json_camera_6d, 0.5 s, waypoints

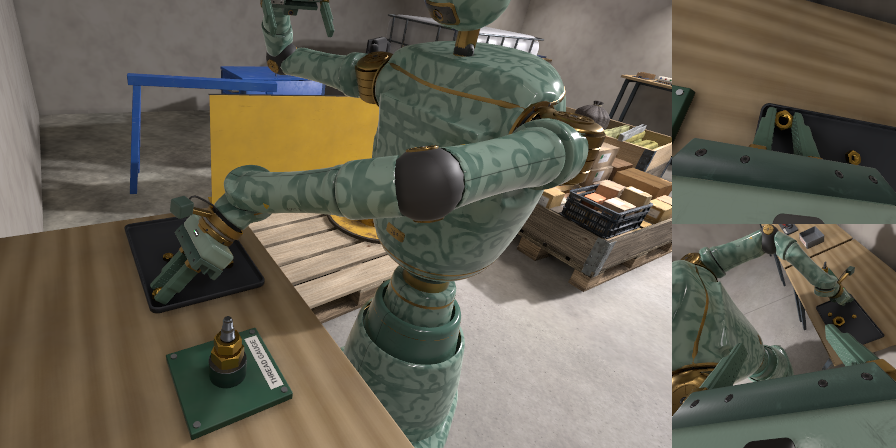R -69 -397 843, 23 93 -29, -93 12 -36, 110. L -277 104 665, -68 74 -1, -51 -46 73, 23. Camera 476, 13 -86 -50
{"right": {"position": [-0.069, -0.397, 0.843], "rotation": [0.297, -0.353, -0.887, -0.926, 0.120, -0.358], "gripper": 0.110}, "left": {"position": [-0.277, 0.104, 0.665], "rotation": [-0.531, -0.495, -0.688, -0.509, -0.463, 0.726], "gripper": 0.023}}

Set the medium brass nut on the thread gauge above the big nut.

{"right": {"position": [-0.068, -0.397, 0.843], "rotation": [0.297, -0.353, -0.887, -0.926, 0.120, -0.358], "gripper": 0.110}, "left": {"position": [-0.260, 0.059, 0.627], "rotation": [-0.529, -0.496, -0.689, -0.510, -0.463, 0.725], "gripper": 0.000}}
